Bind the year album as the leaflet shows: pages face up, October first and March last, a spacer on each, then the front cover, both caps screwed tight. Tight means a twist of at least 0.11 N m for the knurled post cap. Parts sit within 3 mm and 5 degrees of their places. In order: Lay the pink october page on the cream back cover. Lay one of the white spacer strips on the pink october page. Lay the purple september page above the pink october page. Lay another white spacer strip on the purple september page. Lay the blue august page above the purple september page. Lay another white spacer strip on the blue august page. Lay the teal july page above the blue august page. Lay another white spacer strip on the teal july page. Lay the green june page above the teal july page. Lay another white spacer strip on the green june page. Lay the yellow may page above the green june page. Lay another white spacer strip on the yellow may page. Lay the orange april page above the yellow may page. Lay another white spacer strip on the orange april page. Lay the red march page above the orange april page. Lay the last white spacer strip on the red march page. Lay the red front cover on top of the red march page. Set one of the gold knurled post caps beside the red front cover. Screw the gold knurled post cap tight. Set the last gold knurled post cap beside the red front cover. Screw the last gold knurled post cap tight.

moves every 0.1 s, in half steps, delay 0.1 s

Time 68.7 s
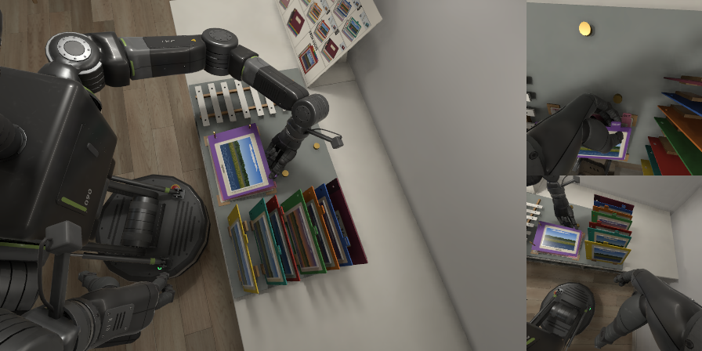C571 R454623245459588526589544491096t515488623i523606624m506606625r490540566l478539560e428603167 L523686314451553431481416449013t515467624i524440625m506439625r490459566l479460559e483646387

L502502500520500487500
L506500502514500491500
L508496502510500494500
L510496504508500494500
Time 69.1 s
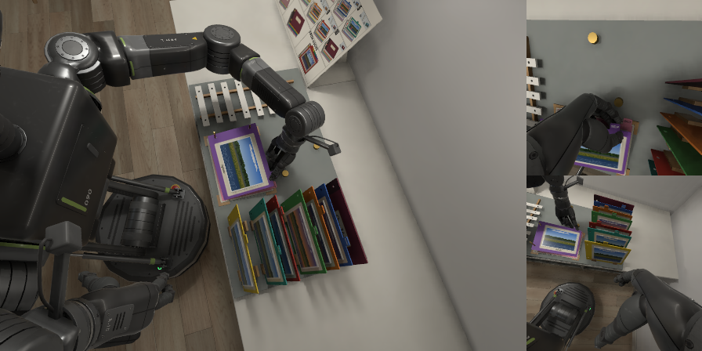C571 R454623245459588526589544491096t515488623i523606624m506606625r490540566l478539560e428603167 L524687314456565438474425439013t515467624i524440625m506439625r490459566l479461560e484644385

L508496506508502494500
L509496514508504492500
L507492524510506490500
L504488544511510486500
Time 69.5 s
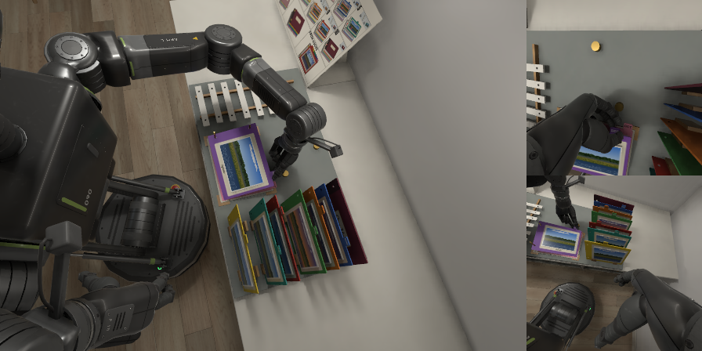C571 R454623245459588526589544491096t515488623i523606624m506606625r490540566l478539560e428603167 L526687316459571443469430435013t515467624i524440625m506439625r490459566l479461560e485643385

L500484564511516484500
L497480584513522479500
L496476594513526477500
L494476600513528475500e457474572
